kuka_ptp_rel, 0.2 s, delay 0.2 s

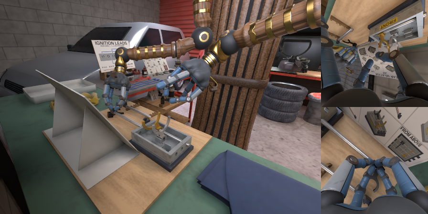R joints 82 -16 -23 98 25 -79 37, 433 -446 74, 48 18 -86, -13 -95 -28, 25, tips 0 -21 178, 15 -1 175, 1 24 179, -9 0 176. L joints 26 55 -139 113 -13 -56 46, 396 -145 192, 43 -56 -71, 16 82 -55, 15, tips 0 17 179, 146 0 158, 0 -18 179, -146 0 158. Torso joints 651. Base. Camera 876 114 395, -77 -48 -42, -54 84 3

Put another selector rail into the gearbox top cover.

R: PTP_REL {A1 -0.28, A2 -0.56, A3 -0.19, A4 0.41, A5 -0.28, A6 0.31, A7 0.34}
R: GRIP(10.3)
L: GRIP(15.1)
